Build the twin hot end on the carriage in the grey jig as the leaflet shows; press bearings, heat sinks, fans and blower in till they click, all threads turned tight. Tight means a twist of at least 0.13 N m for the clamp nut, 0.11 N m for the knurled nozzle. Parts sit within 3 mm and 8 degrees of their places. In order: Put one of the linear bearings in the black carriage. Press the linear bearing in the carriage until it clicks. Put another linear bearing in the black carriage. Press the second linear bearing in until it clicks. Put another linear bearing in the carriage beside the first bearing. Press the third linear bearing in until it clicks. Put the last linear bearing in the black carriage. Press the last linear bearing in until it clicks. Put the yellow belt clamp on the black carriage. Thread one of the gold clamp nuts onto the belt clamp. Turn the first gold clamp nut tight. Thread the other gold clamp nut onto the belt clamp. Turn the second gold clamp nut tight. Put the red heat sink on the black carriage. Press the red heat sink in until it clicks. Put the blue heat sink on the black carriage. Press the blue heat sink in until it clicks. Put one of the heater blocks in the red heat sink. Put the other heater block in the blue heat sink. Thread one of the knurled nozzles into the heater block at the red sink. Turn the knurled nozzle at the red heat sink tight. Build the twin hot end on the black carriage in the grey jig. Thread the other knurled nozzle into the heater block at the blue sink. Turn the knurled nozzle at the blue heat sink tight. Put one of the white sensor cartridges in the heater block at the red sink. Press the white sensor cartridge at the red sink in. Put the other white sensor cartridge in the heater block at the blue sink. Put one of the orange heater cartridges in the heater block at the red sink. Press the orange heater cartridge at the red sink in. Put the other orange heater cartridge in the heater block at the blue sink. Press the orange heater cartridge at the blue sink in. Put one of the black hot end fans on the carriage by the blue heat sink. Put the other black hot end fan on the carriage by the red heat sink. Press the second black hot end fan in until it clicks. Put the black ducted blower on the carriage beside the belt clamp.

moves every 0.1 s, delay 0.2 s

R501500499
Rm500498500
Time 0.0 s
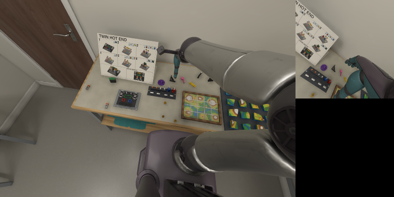C562 R535620363500600500514500599096t515488623i521606624m504606625r487607622l472604602e541524259

Ri498500500m500481499r500489501l500498501
Ri496500500m500456485r500458494l502476507
Ri495500500m502444462r502436467l506446496
Ri496500500m502457456r503447447l507438468
Rm502480467r502475452l504460454
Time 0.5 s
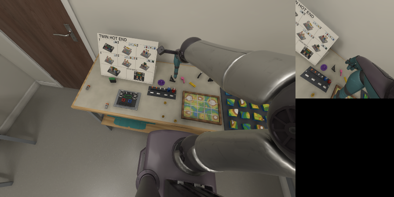C562 R535620363500600500514500599093t515488623i519606624m504586623r487592623l472599605e541524260

Rm501495486
Rm500498493l501500485
Rt500501501i500498501m500500495r500500498l501500494
R497499500500496500500t500512501i500483501l501500496
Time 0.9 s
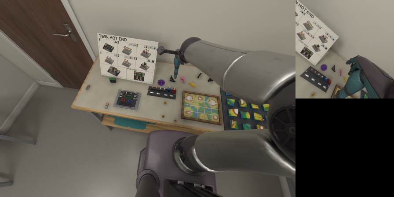C562 R535620363500600500514500599072t515488623i515605624m506543579r490540569l478539566e541524260

R492499500500491500500i500484501
R487504501500485500500t500514501i500487500
R485513501500481500500i500489500
R484521501500479501500t500505498i500487500
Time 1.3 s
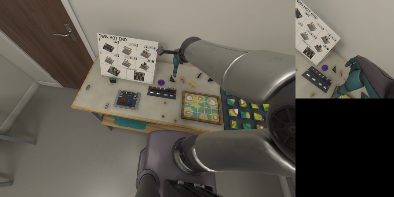C562 R534620363500600500507500600053t515498626i515590625m506543574r490540567l479539560e541524260

R484525501500478501500t500509499i500487500
R485526502501478500500t500511500i500489500
R486526502501478500500t500512500i500495500
R486526501501478500500t500511500i500496500
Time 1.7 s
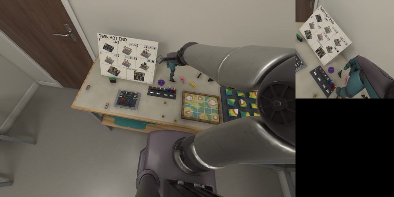C562 R527628364500600499482501598037t515508624i515576625m506543574r490540567l479539560e541524266

R485526501500478500500t500510500
R485526501500478500500t501512498i502484496m500500499r500500498l500500499
R485526501500478500500t500503500i499499500m500500501r500500499l501500500
R485525501501478501500t501512497i501488497m500500499l500500499
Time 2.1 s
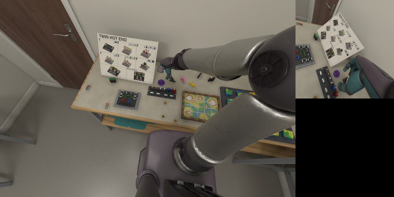C562 R522638365501600499456501590021t515521624i516571625m506543574r490540567l479539560e543525276

R485525501501478501500t502526491i503478491m500500497r500501498l500500498
R485525501501478501500t499497501i499505501m500500501r500500501l500500501
R485526501500478500500t499489503m500500502r500500501l500500501
R486526501500478500500
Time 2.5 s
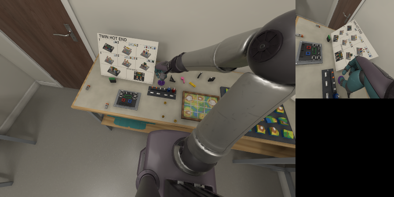C562 R516647366500600500433500575000t517540620i518552620m506543572r490540565l478539558e550529289

R486526501500478500500
R487527501500478500500
R487527500500478501500e507523534
R488528500500478501500
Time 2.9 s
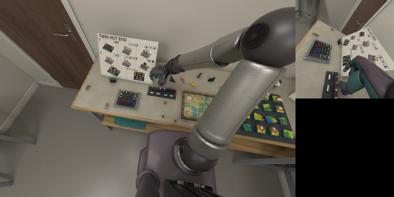C562 R511657366500600500416500554018t515524624i515570625m506543575r490540566l478539560e556535302

R490528500501479500500
R492527500501481500500
R495526499500484500500
R498520499500489500500
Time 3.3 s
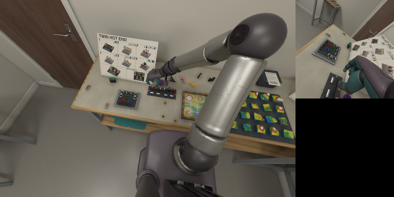C562 R507667367500600500404500529019t515523624i515570625m506543575r490540566l478539560e558544314

hold
hold
hold
hold
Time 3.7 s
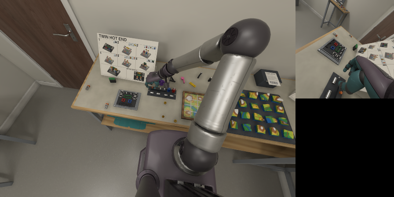C562 R505670364500600500401500517019t515523624i515570625m506543575r490540566l478539560e558547317

hold
hold
R501499499
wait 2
R502506499
R502514499
R503524500
R502528501
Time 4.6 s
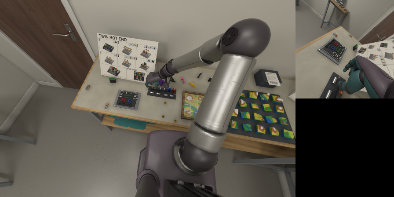C562 R506674367500600500401500517019t515523624i515570625m506543575r490540566l478539560e560551321

R503529500
R502526499
R502521499
R501516499
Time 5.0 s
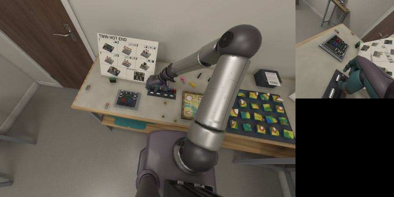C562 R506682367500600500401500517019t515523624i515570625m506543575r490540566l478539560e563558327

hold
R500503499
R500500499
hold
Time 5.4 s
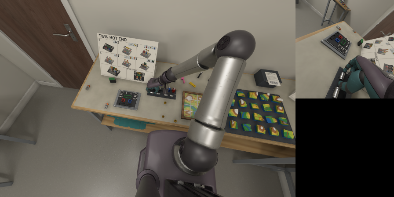C562 R507690367500600500401500517019t515523624i515570625m506543575r490540566l478539560e565564330

hold
Rt500506500i500495500
hold
Ri500495500
Rt500505500i500495500
Ri500495500
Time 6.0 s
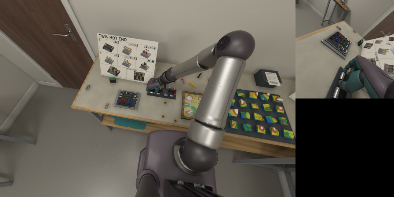C562 R507690367500600500401500517013t515527624i515567625m506543575r490540566l478539560e565564330

Rt500503499i500496499m500500499
Rt501510497i502490497m500500497r500500498l501500498
Rt502516494i503484494r500500497
Rt501517495m500500497l501501497
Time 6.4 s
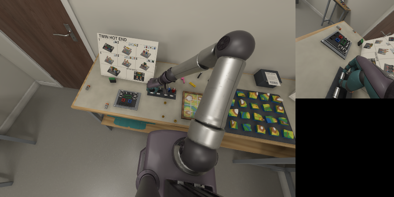C562 R507690367500600500401500517010t515529625i515565626m506543575r490540566l478539560e565564330

Rt501518495i502483495m500500497r500500497
Rt501517495m500500497r500500497l501500497
Rm500500497l500500498
Ri503483494m500500497r500500497l500500498
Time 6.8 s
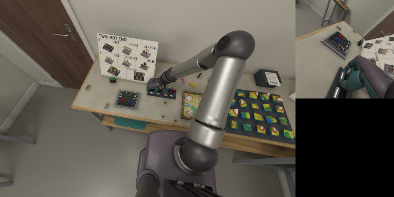C562 R507690367500600500401500517009t515530624i516563625m506543571r490540563l479540557e565564330

Rt502517495m500500497l500500498
R499494499
R496485498m500500497r500501497l500501498
R486477497500501500500e485481491
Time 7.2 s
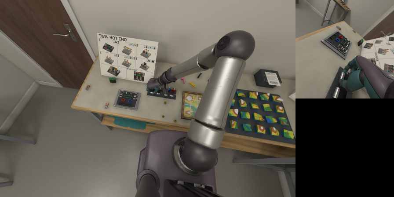C562 R507690367500600500401500517009t515530624i516563626m506544567r490540560l479540554e565564330

R472474494e477479491
R458475493i501483494m500501498r500501499l500501499e471482494
R449479491500501501500e468486497
R447486491
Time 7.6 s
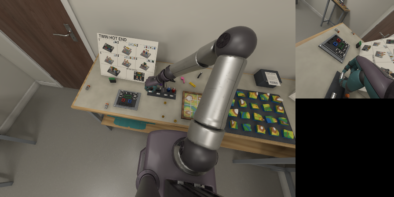C562 R502684367500600500402500518009t515530624i517563626m506544564r490541557l478541552e560558327

R450497491t503517495r500501499
R461507493501501500500
R477515495
R491515497
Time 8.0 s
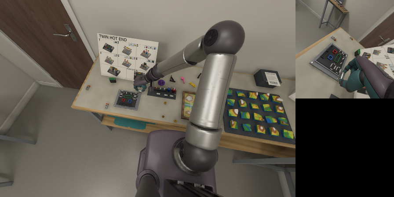C562 R486679361500600500401500517009t515530624i515563625m506545563r490542557l478541551e552556326

R498509498
R501503499
R501500499
hold
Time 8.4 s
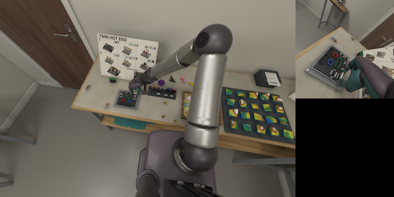C562 R480684360500600500402500518009t516530624i515563625m506545563r490542556l478541551e550560329

hold
Rt501517495r499501500
R501500499499498500500
R501502499499497499500
R500503499
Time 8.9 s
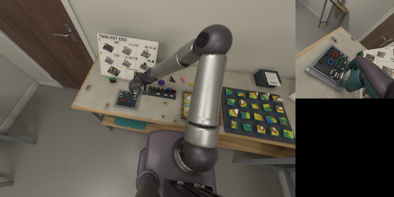C562 R480684360500600500402500518009t516530624i515563625m506545563r490542556l478542551e550561329

R500504499
R501504499
R501505499
R501505499
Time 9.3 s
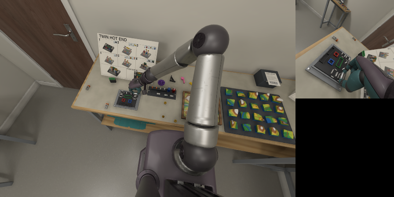C562 R480686360501600499401501515009t516530624i515563625m506545563r490543556l478542551e548561330

hold
R501501499t500517494
hold
hold
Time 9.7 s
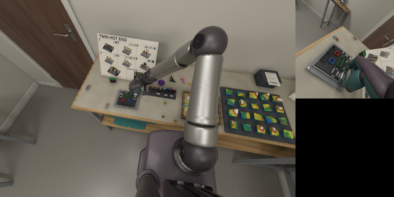C562 R480687360501600499401501515009t516530624i515563625m506545563r490543556l478542551e549563331

hold
Rt500509498i501491498
Rt501500500i500499500
Rt500498500i500502500
